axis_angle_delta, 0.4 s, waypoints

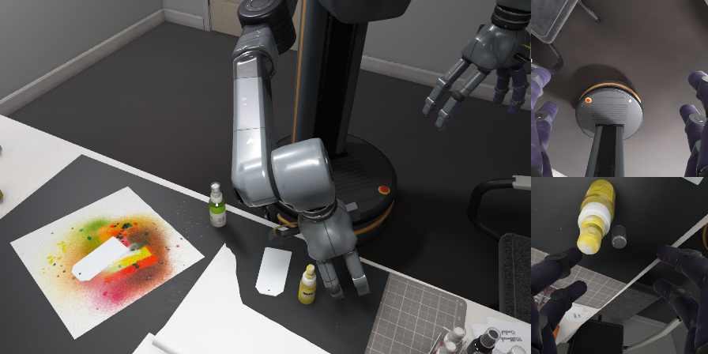R 795 -410 827, 6 34 -94, -99 17 0, 84, tips 22 -51 176, 22 52 176, -22 52 176, -22 -51 176. L 635 -71 998, 0 0 -100, 0 -100 0, 151, tips 22 88 176, 22 -88 176, -22 -88 176, -22 88 176. Camera 1170 -693 1472, -68 24 -69, 31 95 2

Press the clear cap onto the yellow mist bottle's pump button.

right position: 0.1 0.5 -3.5; gripper: 5.2; thumb: 0.0 1.5 0.0; index: 0.0 -1.8 0.0; middle: 0.0 -1.8 0.0; ring: 0.0 1.8 0.0
left position: 0.0 0.0 0.0
